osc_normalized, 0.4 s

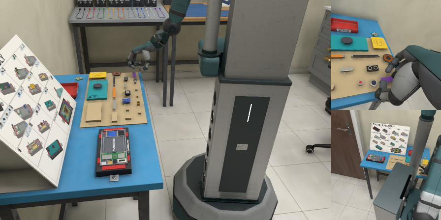R 4 466 43, -37 17 -92, 43 90 0, 11, tips 17 29 107, 18 65 107, 6 43 74. Base. Camera -1117 314 542, 85 2 -53, 4 -100 3

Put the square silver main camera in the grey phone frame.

[-0.091, 0.033, -0.171, -0.004, 0.017, 0.039, 0.78, 0.000, 0.000, 0.000, 0.000, 0.000, 0.000, 0.000, 0.000, 0.000, 0.000, 0.000, 0.000]
